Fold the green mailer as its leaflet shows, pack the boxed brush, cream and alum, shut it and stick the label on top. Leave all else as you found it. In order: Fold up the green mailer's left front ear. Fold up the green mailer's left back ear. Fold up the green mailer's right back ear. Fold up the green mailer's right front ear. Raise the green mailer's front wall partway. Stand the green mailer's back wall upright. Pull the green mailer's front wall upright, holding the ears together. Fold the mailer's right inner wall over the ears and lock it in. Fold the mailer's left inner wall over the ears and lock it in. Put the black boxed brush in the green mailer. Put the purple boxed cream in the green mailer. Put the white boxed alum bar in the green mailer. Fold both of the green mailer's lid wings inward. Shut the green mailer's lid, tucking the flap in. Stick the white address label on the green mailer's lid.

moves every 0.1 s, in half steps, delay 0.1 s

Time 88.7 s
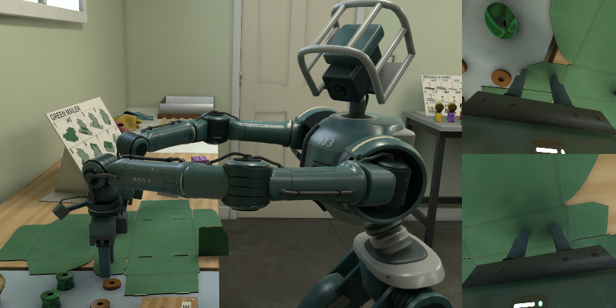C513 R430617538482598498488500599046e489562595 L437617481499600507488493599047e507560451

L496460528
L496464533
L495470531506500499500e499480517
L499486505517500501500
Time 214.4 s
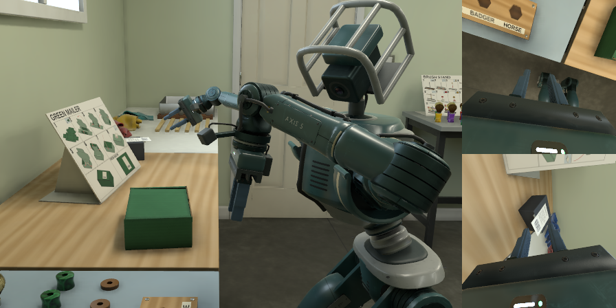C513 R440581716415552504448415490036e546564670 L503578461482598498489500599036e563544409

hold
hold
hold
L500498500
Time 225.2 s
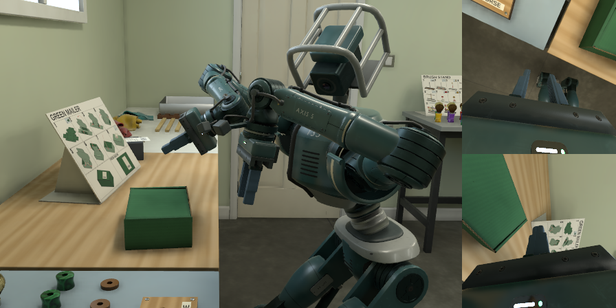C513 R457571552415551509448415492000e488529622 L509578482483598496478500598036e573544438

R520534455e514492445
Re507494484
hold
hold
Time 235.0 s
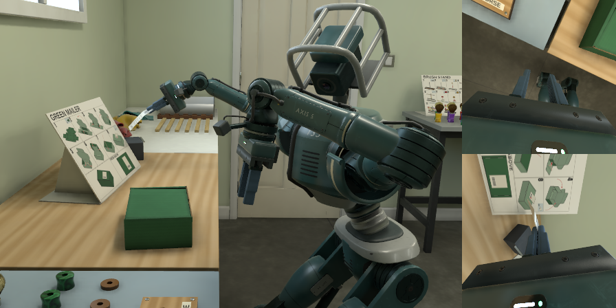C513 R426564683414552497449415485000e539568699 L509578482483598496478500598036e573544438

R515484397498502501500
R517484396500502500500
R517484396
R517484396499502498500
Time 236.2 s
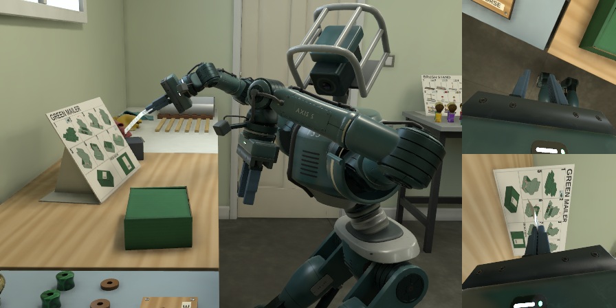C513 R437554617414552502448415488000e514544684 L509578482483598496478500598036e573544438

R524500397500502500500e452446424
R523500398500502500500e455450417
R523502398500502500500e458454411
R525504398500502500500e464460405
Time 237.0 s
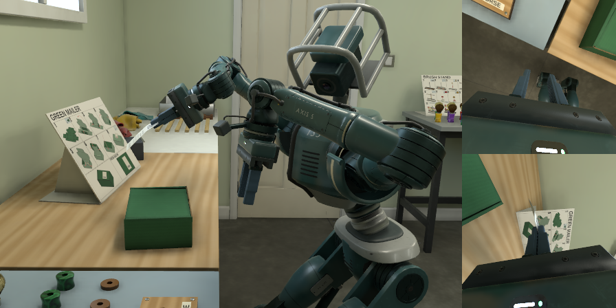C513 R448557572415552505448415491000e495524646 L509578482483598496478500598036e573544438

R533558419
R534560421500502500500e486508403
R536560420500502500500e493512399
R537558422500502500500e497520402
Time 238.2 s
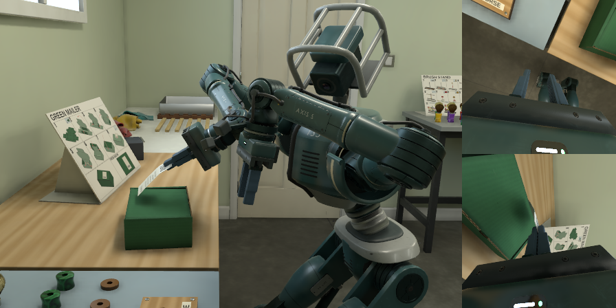C513 R459577544415551508448415492000e490528609 L509578482483598496478500598036e573544438

R498544501
R510550501
R521546504
R521540504
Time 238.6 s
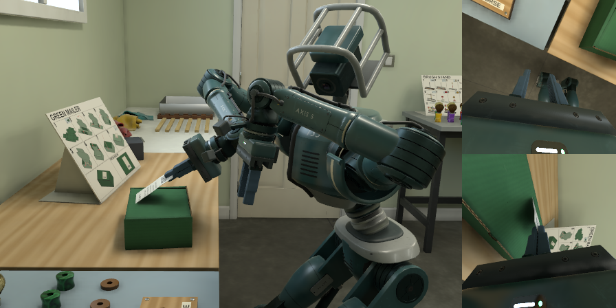C513 R460586544415551508448415492000e488532608 L509578482483598496478500598036e573544438

R515538502
R512536500
R510532501
R504518502
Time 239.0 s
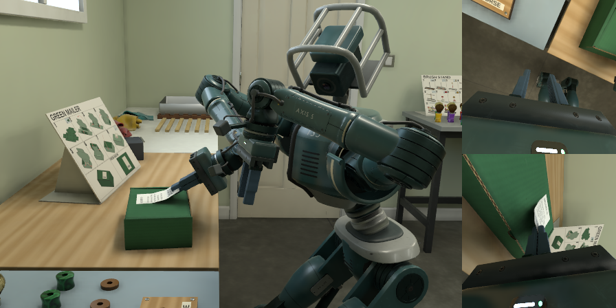C513 R464594545415551508448415492000e487536605 L509578482483598496478500598036e573544438

R501506502
hold
R500500500
R500498500500500500512
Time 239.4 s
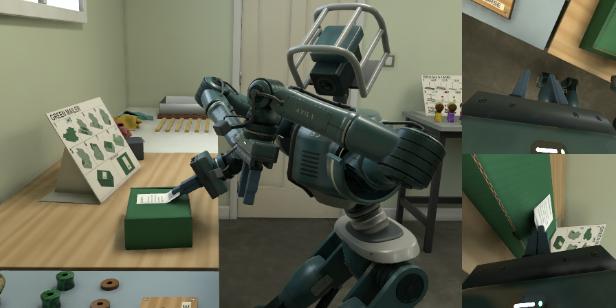C513 R464596545415551508448415492000e487538604 L509578482483598496478500598036e573544438

R503496501
R503494501
R503494501
R503492501e504490500
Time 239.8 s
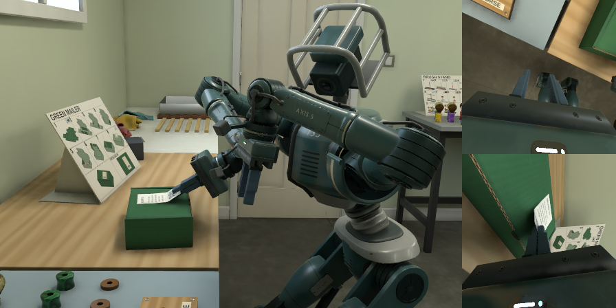C513 R464595545415551508448415492004e487537604 L509578482483598496478500598036e573544438

R511490498e509486495
R521488497e514476489
R525486499e520468486
R523486500e517474490
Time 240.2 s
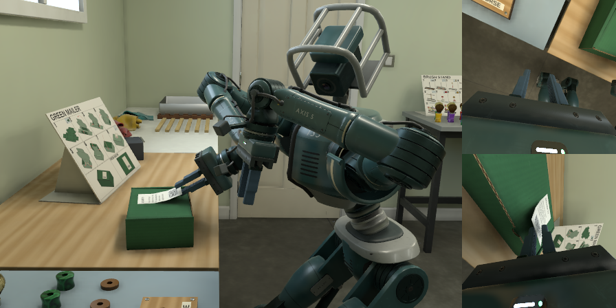C513 R468592545415551508448415492012e489534603 L509578482483598496478500598036e573544438

R513492499
hold
hold
hold
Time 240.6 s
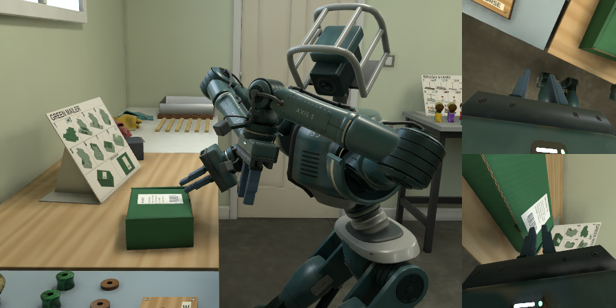C513 R470591544415551508448415492012e491530602 L509578482483598496478500598036e573544438

R500484500500500484521
R500468500500498469500
R496464500500496465500
R493472500499496463500
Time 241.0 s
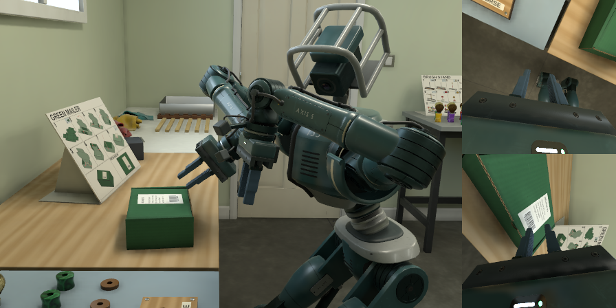C513 R470587545423564507436424492028e490529607 L509578482483598496478500598036e573544438

R487488498497496464500
R480506498498496466500
R476514498498496466500
R473516498497496464500
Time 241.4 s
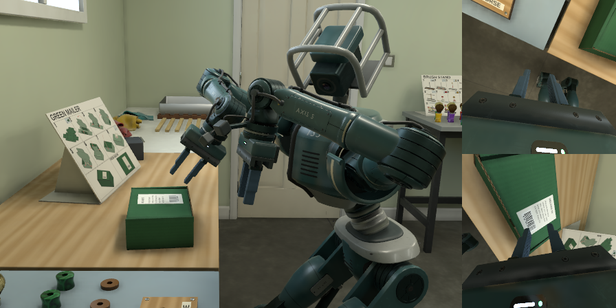C513 R466585544443582504418444491033e487532615 L509578482483598496478500598036e573544438

R474516499499496463500e488524514
R476518498500496465500
R476516498498496466500
R473516498498496466500
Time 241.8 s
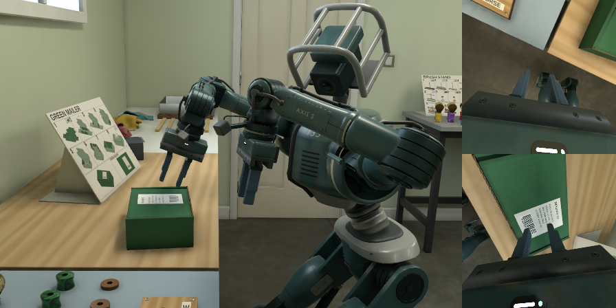C513 R461589544468595501406469488033e484538617 L509578482483598496478500598036e573544438

R474518499500496465500
R477520497499496468500
R482526497499498475500
R488532500501498486500
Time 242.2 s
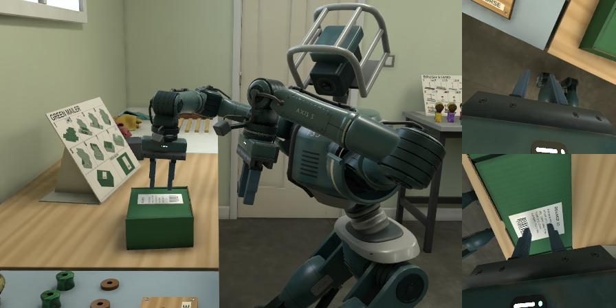C513 R455593544493600500401493486033e482545615 L509578482483598496478500598036e573544438

R496534500500498496500
R498532501
R500520500500500500500
hold
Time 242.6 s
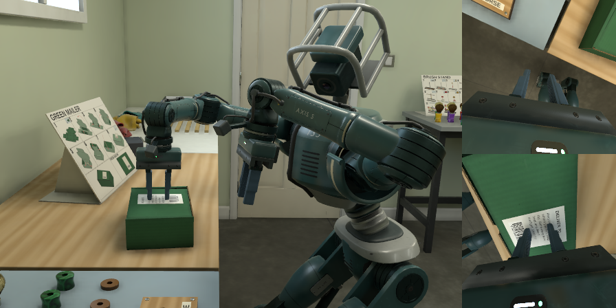C513 R454599544497600499401497485033e481550614 L509578482483598496478500598036e573544438

hold
R501480502
R503452505e508472505
R510436524e507462524
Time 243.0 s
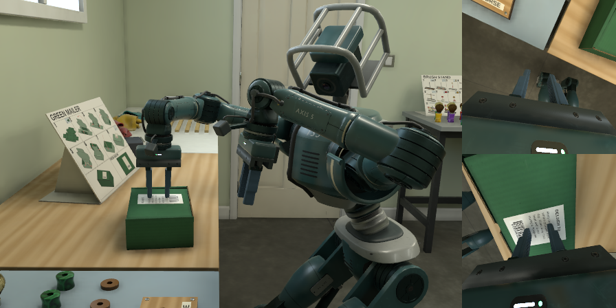C513 R454596544498600500401498485033e481550614 L508578482483598496478500598036e573544438

R517436548e505464544
R522440564
R528444574
R528448579
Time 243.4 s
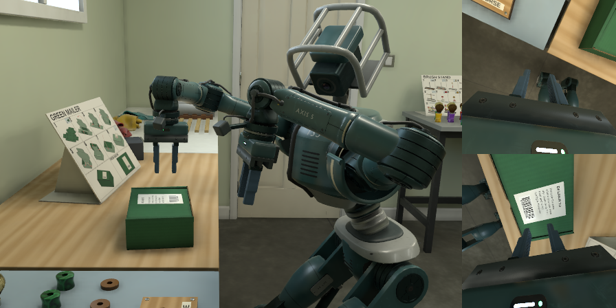C513 R459583555498600499401498485033e482542623 L509578482483598496478500598036e573544438

R528448579
R528446579e522476571
R528450574e531462568
R518470545e525470541
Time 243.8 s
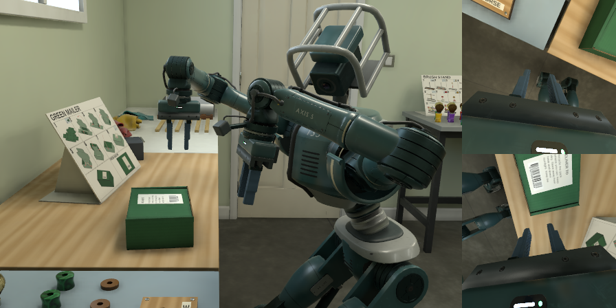C513 R465571572497600499401497485033e486538640 L509578482483598496478500598036e573544438

hold
hold
hold
hold
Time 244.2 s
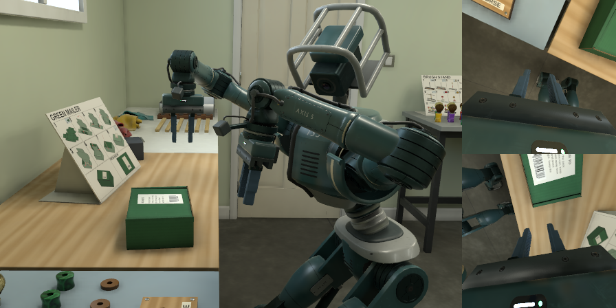C513 R467568576498600499401498485033e489534645 L509578482483598496478500598036e573544438

R500500500
hold
hold
hold
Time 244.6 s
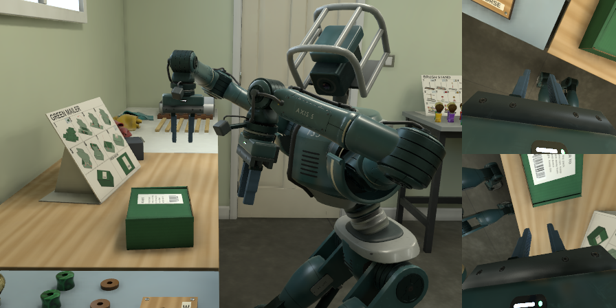C513 R467568576498600499401498485033e489534645 L509578482483598496478500598036e573544438

hold
hold
hold
hold
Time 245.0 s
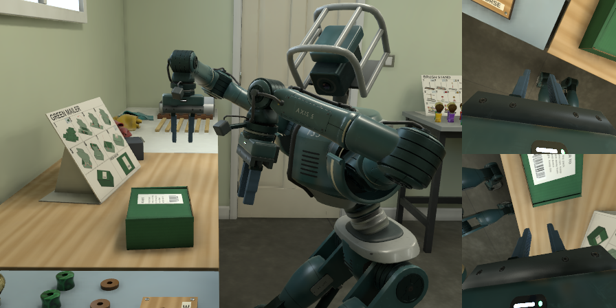C513 R467568576498600499401498485033e489534645 L509578482483598496478500598036e573544438

done
